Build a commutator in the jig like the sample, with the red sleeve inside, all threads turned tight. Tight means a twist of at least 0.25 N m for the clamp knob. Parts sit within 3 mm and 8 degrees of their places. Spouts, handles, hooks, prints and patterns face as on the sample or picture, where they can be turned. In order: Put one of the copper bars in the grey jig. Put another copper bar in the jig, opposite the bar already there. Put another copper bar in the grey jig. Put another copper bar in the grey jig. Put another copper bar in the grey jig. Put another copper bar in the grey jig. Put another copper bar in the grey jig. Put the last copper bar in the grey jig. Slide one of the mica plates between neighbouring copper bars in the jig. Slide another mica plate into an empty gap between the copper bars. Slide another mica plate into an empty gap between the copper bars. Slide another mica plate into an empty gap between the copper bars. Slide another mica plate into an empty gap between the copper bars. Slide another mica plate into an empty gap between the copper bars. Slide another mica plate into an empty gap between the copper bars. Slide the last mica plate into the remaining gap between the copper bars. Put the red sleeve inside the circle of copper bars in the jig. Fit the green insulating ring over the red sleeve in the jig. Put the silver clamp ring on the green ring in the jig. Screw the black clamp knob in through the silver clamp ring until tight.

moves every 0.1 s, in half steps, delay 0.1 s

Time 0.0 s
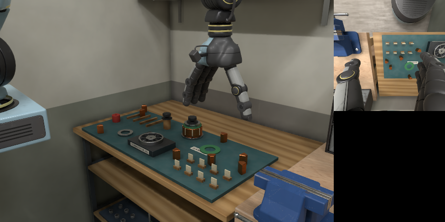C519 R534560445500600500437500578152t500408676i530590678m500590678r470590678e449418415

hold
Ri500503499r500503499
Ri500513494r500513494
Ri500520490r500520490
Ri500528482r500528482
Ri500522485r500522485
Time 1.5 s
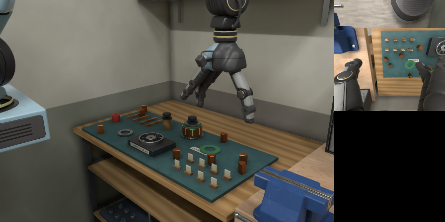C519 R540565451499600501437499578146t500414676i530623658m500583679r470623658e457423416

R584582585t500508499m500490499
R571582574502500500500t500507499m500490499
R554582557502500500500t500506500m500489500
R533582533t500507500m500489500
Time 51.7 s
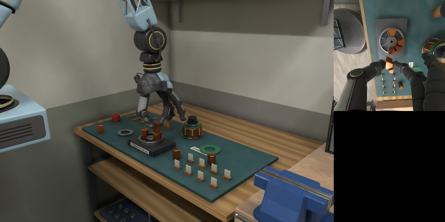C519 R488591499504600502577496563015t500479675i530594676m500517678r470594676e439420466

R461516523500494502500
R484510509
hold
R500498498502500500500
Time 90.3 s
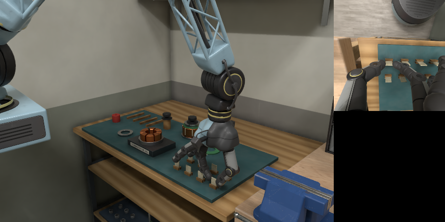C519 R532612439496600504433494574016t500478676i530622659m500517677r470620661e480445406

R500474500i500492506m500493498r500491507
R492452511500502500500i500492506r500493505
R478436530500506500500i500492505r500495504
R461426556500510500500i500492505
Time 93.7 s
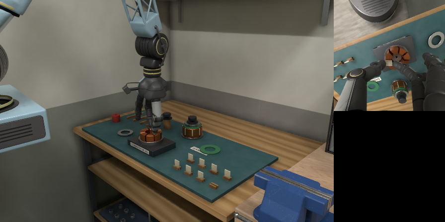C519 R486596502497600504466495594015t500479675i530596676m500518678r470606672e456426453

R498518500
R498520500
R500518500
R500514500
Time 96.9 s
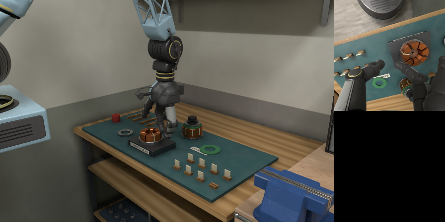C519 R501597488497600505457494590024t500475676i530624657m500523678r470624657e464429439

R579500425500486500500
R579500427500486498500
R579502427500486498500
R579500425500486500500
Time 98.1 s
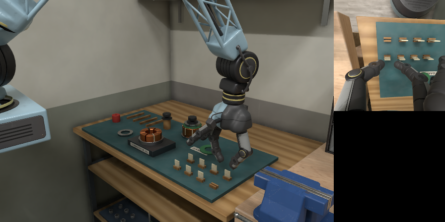C519 R543605449496600505434493575024t500475676i530624657m500523678r470625657e483447409

R500498502
hold
hold
hold
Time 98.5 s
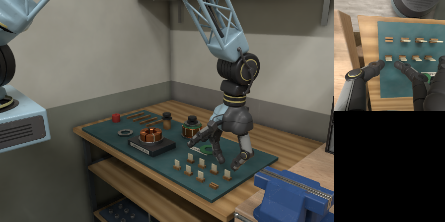C519 R544605449496600505434494575024t500475676i530624657m500523678r470625657e482447409

hold
hold
hold
R500510502500498500500
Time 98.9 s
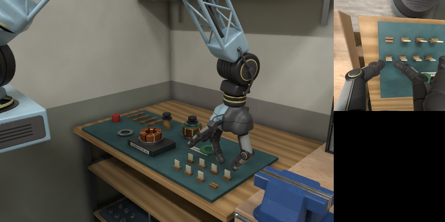C519 R544605449496600505434494575024t500475676i530624657m500523678r470625657e482447409

R500520502
R500528500500496500500
R498526500
R498522500
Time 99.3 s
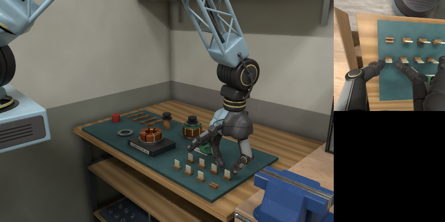C519 R543610449496600505433494574024t500475676i530624657m500523678r470625657e485450410

R500514500
R500508500
hold
hold
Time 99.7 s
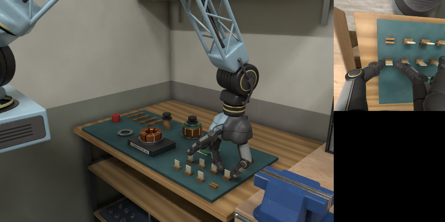C519 R543612449496600505433494574024t500475676i530624657m500523678r470625657e486451410

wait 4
Rt500503500m500496500
Rt500504500m500495500
Rt500504500m500495500
Rt500504500m500495500
Rt500501500m500498499
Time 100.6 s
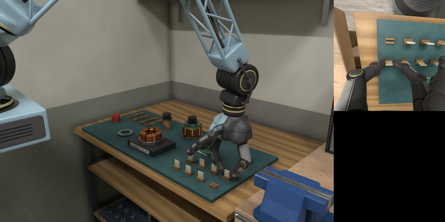C519 R543612449496600505433494574018t500478676i530624657m500519678r470625657e486451410

Rt500503499i500497502m500494498r500497502
Rt500505498i500493506m500491496r500493506
Ri500493506r500493506
R500490500t500506498i500492506m500491497r500492506
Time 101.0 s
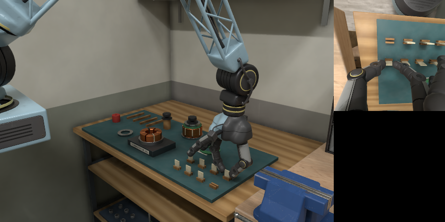C519 R543612449496600505433494574016t500479676i530620660m500518678r470621660e486451410

R500472500i500492506r500492506
R490452508500508500500i500492506r500492506
R471436523500524500500i500492505r500492505
R449428543500542500500i500492505r500492505
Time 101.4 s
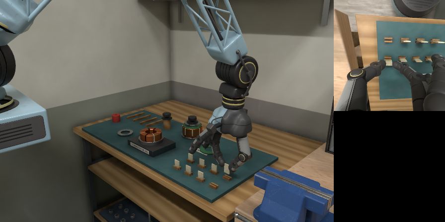C519 R542605450497600505435494576015t500479676i530611667m500517678r470612667e483447410

R432424560500558502500i500492505r500492505
R422432567500566502500i500492505r500492505
R420448568500568502500i500492504r500492504
R418470568500568502500
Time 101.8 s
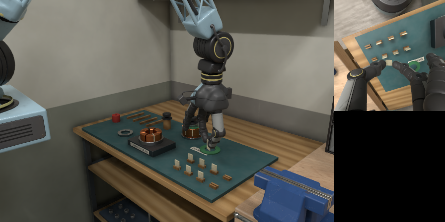C519 R526590464499600506477494597015t500479676i530601674m500517678r470601674e466429424

R418488570500568502500i500495502
R420498568500566502500i500496502r500496501
R425500565500562502500
R430500560500560500500
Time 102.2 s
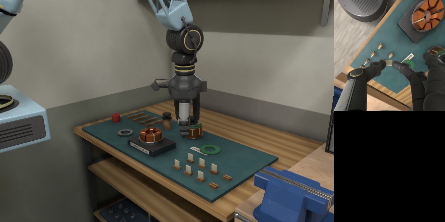C519 R510588477502600506523494597015t500479676i530595676m500517678r470595676e456423439

R432498556500558500500
R433498555500556502500
R435498555500554502500e463488548
R437500553500552500500e468492539
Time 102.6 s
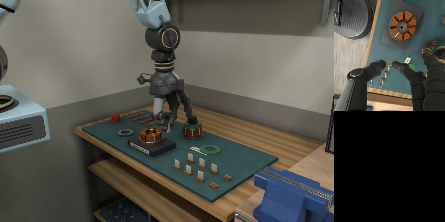C519 R497588489504600505560494580015t500479676i530594677m500517678r470594676e446420452

R439500554500552500500e471492533
R439500554500552500500e472494531
R439500554500552502500e472496531
R442512548502548502500e477502538
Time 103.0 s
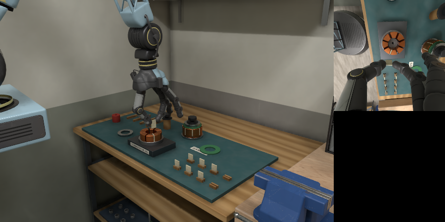C519 R484588500505600503585494553015t500479676i530594677m500517678r470594676e440418459

R452528540502540500500e488512551
R469534527500526500500e499516547
R485520514500512500500e503510527
R498506502500504500500e501504506
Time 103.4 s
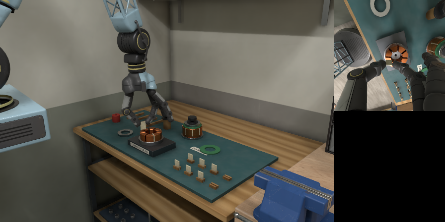C519 R477593506506600502594494535015t500479676i530594677m500517678r470594676e438420467

Re500500498
hold
hold
hold
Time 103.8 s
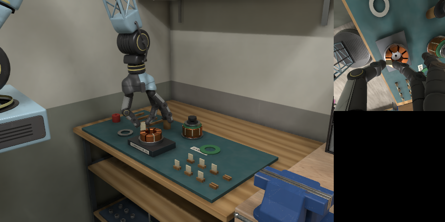C519 R477593506506600502594494534015t500479676i530594677m500517678r470594676e438421467

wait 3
R500504502
R497508504
R497510504
R500510502500502500500
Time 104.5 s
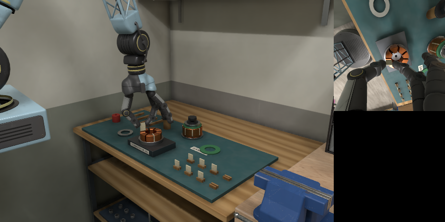C519 R477594506506600502594494534015t500479676i530594677m500517678r470594676e439421468

R500512500
R500512500
R500516500
R500518500
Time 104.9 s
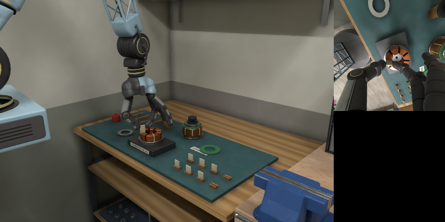C519 R477597506506600502594494534015t500479676i530594677m500517678r470594676e440423470

R500518500
R500516500
R500514500
R500514500
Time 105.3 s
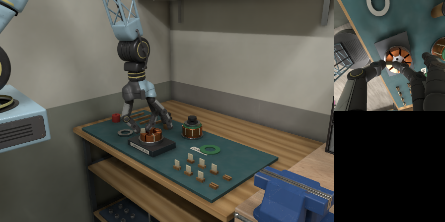C519 R477600506506600502594494534015t500479676i530594677m500517678r470594676e442425472

R500510500
R500506500
R500504500
R500502500
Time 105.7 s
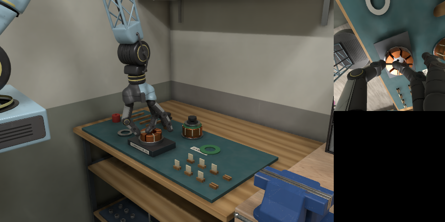C519 R477602506506600502594494534015t500479676i530594677m500517678r470594676e443426474

hold
hold
Rt500503499m500496499
Rt500501500m500499500
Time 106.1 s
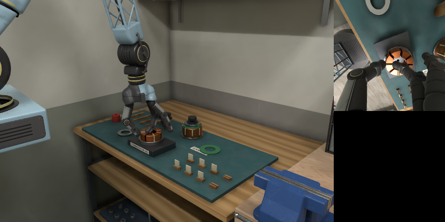C519 R477603506506600502594494534015t500479676i530594677m500518678r470594676e443426474

Rt500499500m500501500
hold
Rt500498500m500501500
Ri500502499m500501500r500502499
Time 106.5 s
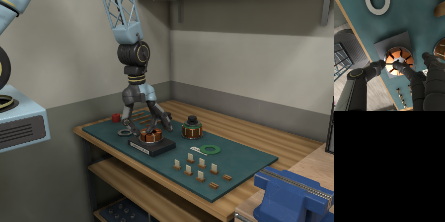C519 R477603506506600502594494534019t500478676i530594677m500519678r470594676e443426474

Rt500496500m500503500
Rt500497500
Rt500499500i500514493r500513494
Ri500519489m500502500r500520489
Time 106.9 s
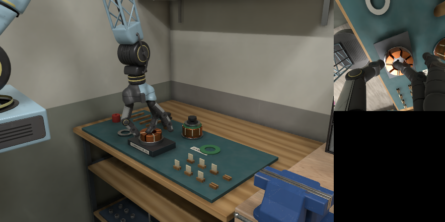C519 R477603506506600502594494534024t500475676i530596676m500522678r470596675e443426474

R500488500i500522486r500517490
R500468500r500516489
R500462500i500511491r500512491
Ri500507494r500509493
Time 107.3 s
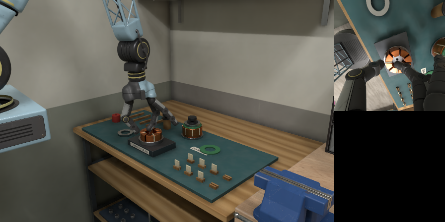C519 R477598506506600502594494534025t500475676i530620661m500523678r470620661e441423471

R508496489500508500500
R522502472500522500500r500502498
R536500450500538500500
R547500436500552500500
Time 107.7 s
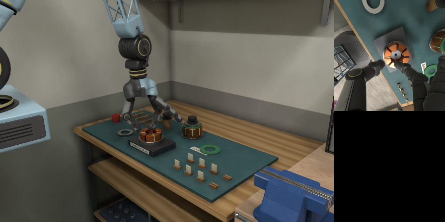C519 R480597501506600502598494520025t500475676i530624657m500523678r470624658e441423469

R554500427500560500500
R557500423500564500500
R558500421500564500500
R558500421498562500500
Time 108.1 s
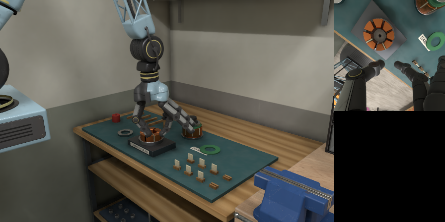C519 R490597488506600500598494482025t500475676i530624657m500523678r470624657e444423466

R559506424498562500500
R559520424498562500500
R549534432498556500500
R538540448498542500500
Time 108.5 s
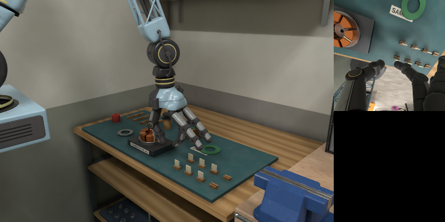C519 R503601471504600497578495438025t500475676i530624657m500523678r470624657e453427463

R522530470498526498500
R511514486
R503502496500502498500
hold
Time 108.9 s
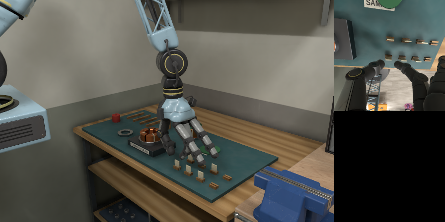C519 R506605467504600496570494429025t500475676i530624657m500523678r470624657e457430464

hold
hold
hold
hold
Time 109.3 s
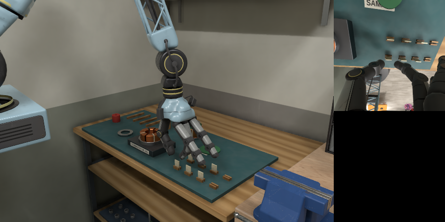C519 R506605467505600496571494429025t500475676i530624657m500523678r470624657e457430464

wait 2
R502510502500502500500
R502520502500506500500
R502528502500508500500
R502528502
R500522500500502500500
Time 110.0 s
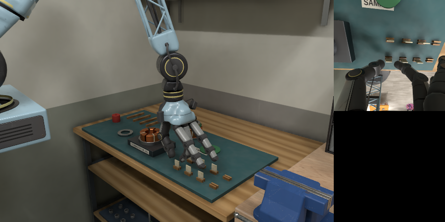C519 R507609467504600496568494427025t500475676i530624657m500523678r470624657e461434466

R500516500
hold
hold
hold
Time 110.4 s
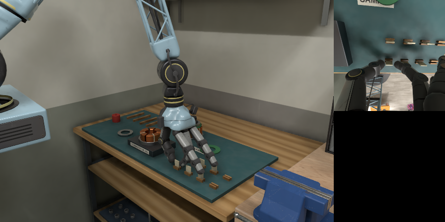C519 R507612467504600496568494427025t500475676i530624657m500523678r470624657e462435466

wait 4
Rt500504500m500496500
Rt500505500m500494500
Rt500505500
Rt500505500m500494500
Rt500502499m500497498
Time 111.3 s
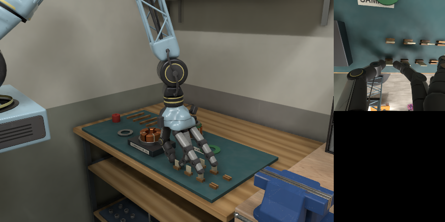C519 R507612467504600496568494427017t500479676i530624657m500519679r470624657e462435466

Rt500504498i500496503m500492497r500496504
Rt500505498i500493506m500490496r500493506
Ri500492506r500493506
R500490500t500506498i500492506r500492506
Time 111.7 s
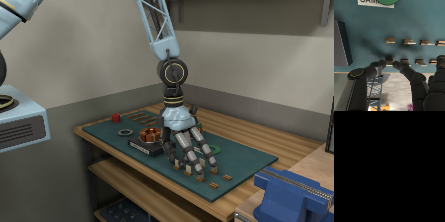C519 R507612467504600496568494427015t500479676i530618662m500518678r470619662e462435466

R500474500i500492506r500492506
R496452511500496500500i500492505r500492506
R486436532500490500500i500492505r500492505e444458496
R477428559500484500500i500492505r500492505
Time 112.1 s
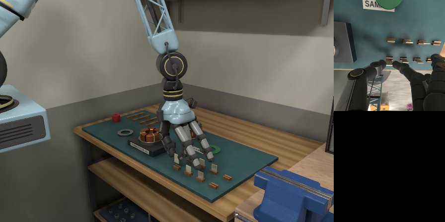C519 R506603470504600496570494429015t500479676i530609669m500518678r470610669e455429465

R467426579500478500500i500492505r500493504
R463434591500474500500i500492505r500492504
R460448594500472500500i500491504
R462470595500472502500i500493503r500494503
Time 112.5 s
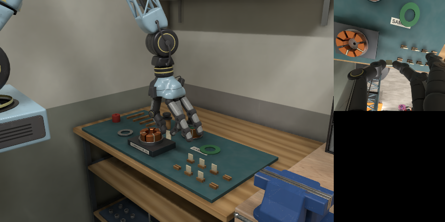C519 R498590487506600497581494441015t500479676i530600674m500518678r470601674e440421468

R462488595500472502500i500495502r500494503
R466508583500476502500
R472528562500482500500
R483534537500488500500
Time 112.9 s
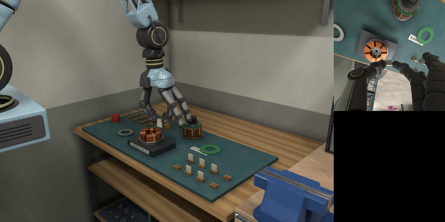C519 R492590502505600497589494455015t500479676i530595676m500518678r470596676e436422473

R493522517
hold
hold
hold
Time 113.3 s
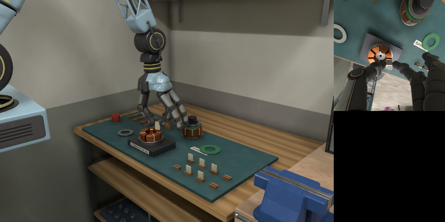C519 R490593506506600497591494458015t500479676i530595676m500518678r470595676e437424478

hold
R500500500
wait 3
R500504500
R502508500
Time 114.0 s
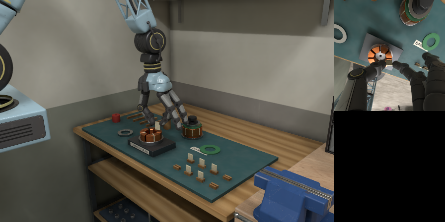C519 R490593506506600497591494458015t500479676i530595676m500518678r470595676e437425477

R502512500
R502512500500500498500
R500510500
R500510500
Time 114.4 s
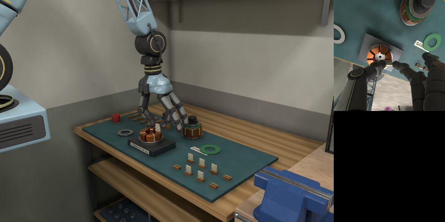C519 R491596506506600497591493458015t500479676i530595676m500518678r470595676e438426479

R500514500
R500518500
R500520500
R500518500
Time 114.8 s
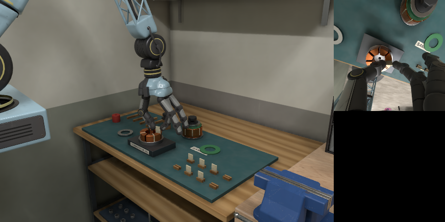C519 R491598506506600497591493458015t500479676i530595676m500518678r470595676e440427480

R500514500
R498512500
R498510500
R500508500
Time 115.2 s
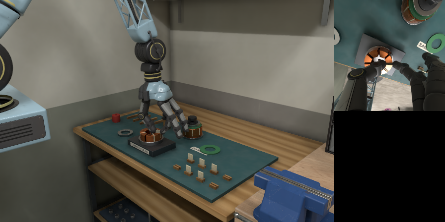C519 R491602506506600497591493458015t500479676i530595676m500518678r470595676e442429482

hold
R500502500
hold
hold
